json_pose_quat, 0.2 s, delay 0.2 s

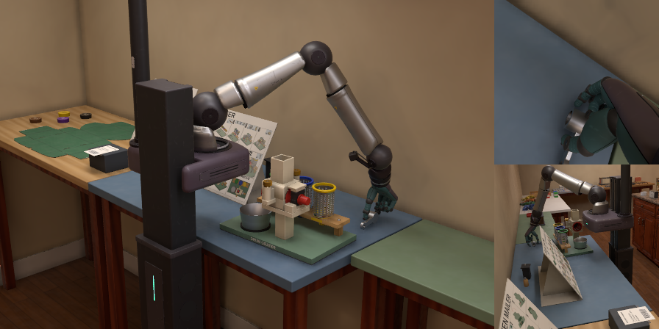R 491 -292 903, -25 16 -95, 97 6 -25, 33, tips 15 14 124, 16 80 126, 6 44 74, -10 40 66, -21 39 60. Base. Camera -1182 -1453 1759, 66 68 -32, 72 -69 0
{"arm": {"position": [0.491, -0.292, 0.903], "rotation": [0.150, -0.687, -0.711, 0.030], "gripper": 0.033, "thumb": [0.015, 0.014, 0.124], "index": [0.016, 0.080, 0.126], "middle": [0.006, 0.044, 0.074], "ring": [-0.010, 0.040, 0.066], "little": [-0.021, 0.039, 0.060]}, "base": [0.000, 0.000, 0.000]}

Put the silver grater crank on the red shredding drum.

{"arm": {"position": [0.489, -0.293, 0.903], "rotation": [0.210, -0.689, -0.693, -0.026], "gripper": 0.032, "index": [0.015, 0.080, 0.125], "little": [-0.021, 0.039, 0.059]}}
